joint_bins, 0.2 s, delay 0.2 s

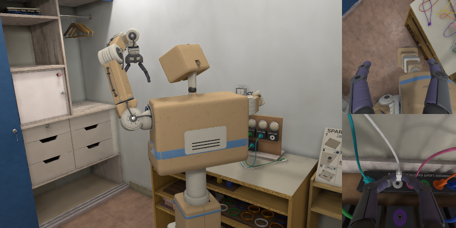R joints 87 49 -113 84 -66 -33 92, 468 -507 79, 30 -45 -84, 83 56 0, 7, tips 0 -13 146, 0 11 146. L joints 162 13 -147 66 78 115 13, 333 197 588, 15 -1 -99, 0 -100 1, 126, tips 0 75 146, 0 -74 147. Torso joints 585. Base. Camera -1090 443 741, 93 -28 -23, -30 -95 -5

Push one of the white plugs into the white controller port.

128 129 128 121 133 131 120 0 128 128 128 128 128 128 128 128 128 128 128 128 128 255 128 128 128 128 128 128 128 128 128 128
